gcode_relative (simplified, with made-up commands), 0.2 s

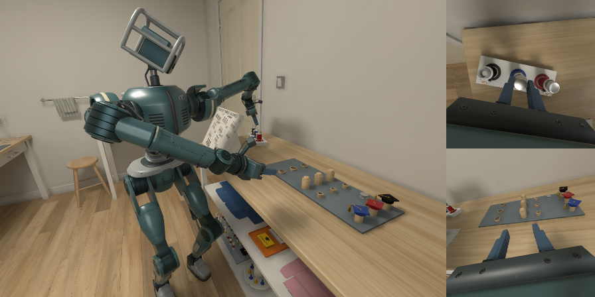R 504 146 163, 17 91 -39, 98 -19 -2, 48. L -38 768 136, 22 26 -94, 77 -63 0, 26. Base. Camera 881 -393 484, -70 62 -34, 68 73 -5

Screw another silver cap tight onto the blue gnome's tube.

T2 G91 G1 X-2.9 Y-2.9 Z-8.7 A0.0 B0.0 C0.0 S16.2
